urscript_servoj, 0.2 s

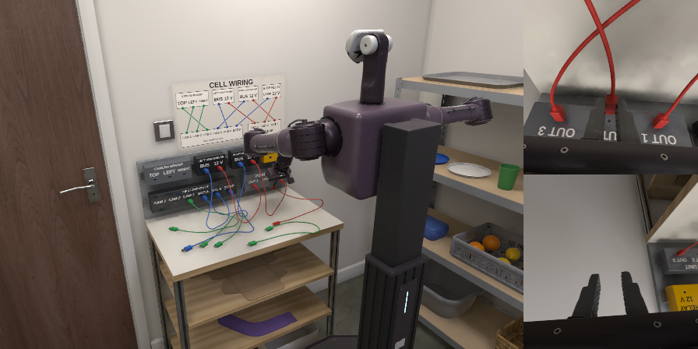R joints 78 102 -100 126 -19 -15 89, 486 -365 212, 75 15 -65, -19 98 0, 26. L joints 76 6 -99 60 -50 -33 134, 662 -10 85, 56 -1 -83, 2 100 0, 12. Torso joints 786. Base. Camera -778 851 792, 81 -45 -36, -49 -87 -2
servoj([1.3588, 1.7878, -1.7480, 2.2053, -0.3367, -0.2618, 1.5468]) # right
rq_move(196) # right
servoj([1.3179, 0.1093, -1.7196, 1.0395, -0.8706, -0.5744, 2.3309]) # left
rq_move(228) # left
set_torso([0.786])
set_base([0.000, 0.000, 0.0000])

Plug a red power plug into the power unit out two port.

servoj([1.3587, 1.7872, -1.7482, 2.2043, -0.3366, -0.2613, 1.5467]) # right
servoj([1.3180, 0.0772, -1.7129, 0.9607, -0.8659, -0.5376, 2.2934]) # left
rq_move(255) # left
set_base([0.000, 0.000, -0.0002])
